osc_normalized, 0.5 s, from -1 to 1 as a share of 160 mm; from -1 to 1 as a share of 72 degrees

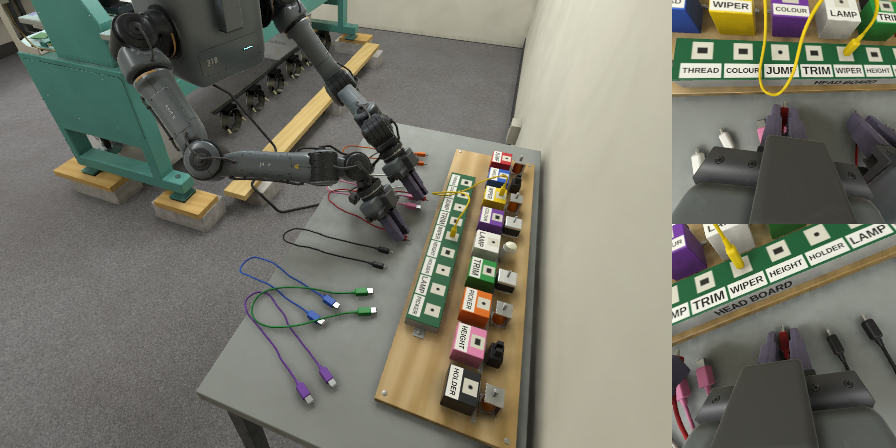R 737 -68 18, 71 5 -71, 7 -100 0, 19. L 711 70 47, 71 5 -70, 7 -100 0, 12. Base. Camera 1044 -726 734, -45 57 -69, 79 62 0

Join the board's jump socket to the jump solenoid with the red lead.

[-0.004, -0.002, 0.072, 0.000, 0.000, 0.000, 1.00, 0.001, 0.000, 0.025, 0.000, 0.000, 0.000, 1.00, 0.000, 0.000, 0.000]
